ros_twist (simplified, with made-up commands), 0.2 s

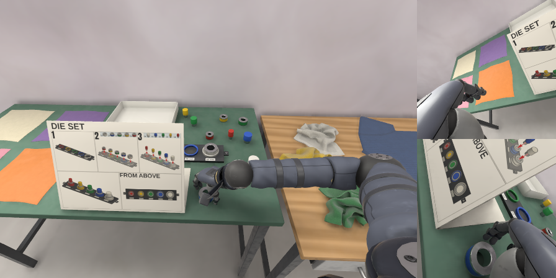R 467 -145 26, 0 0 -100, 92 40 0, 70, tips 15 4 125, 24 90 126, 6 90 126, -10 40 66, -21 39 59. L 454 435 333, 0 0 -100, -100 0 0, 96, tips 15 12 123, 21 -106 124, 4 -106 125, -13 -107 122, -28 -104 102. Base. Head -20 42. Camera 129 -28 604, 70 -25 -67, -34 -94 0

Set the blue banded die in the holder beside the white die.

right_twist: {linear: {x: -0.007, y: 0.009, z: 0.003}, angular: {x: 0.00, y: 0.00, z: 0.00}}
right_gripper: {position: 0.067}
right_thumb: {thumb_x: 0.003, thumb_y: 0.015, thumb_z: 0.000}
right_index: {index_x: 0.000, index_y: -0.005, index_z: 0.000}
right_middle: {middle_x: 0.000, middle_y: -0.010, middle_z: 0.000}
right_ring: {ring_x: 0.000, ring_y: 0.000, ring_z: 0.000}
right_little: {little_x: 0.000, little_y: 0.000, little_z: 0.000}
left_twist: {linear: {x: 0.000, y: 0.000, z: 0.000}, angular: {x: 0.00, y: 0.00, z: 0.00}}
left_gripper: {position: 0.096}
left_thumb: {thumb_x: 0.000, thumb_y: 0.000, thumb_z: 0.000}
left_index: {index_x: 0.000, index_y: 0.000, index_z: 0.000}
left_middle: {middle_x: 0.000, middle_y: 0.000, middle_z: 0.000}
left_ring: {ring_x: 0.000, ring_y: 0.000, ring_z: 0.000}
left_little: {little_x: 0.000, little_y: 0.000, little_z: 0.000}
cmd_vel: {linear: {x: 0.000, y: 0.000}, angular: {z: 0.00}}
head: {pan: 0.00, tilt: 0.00}
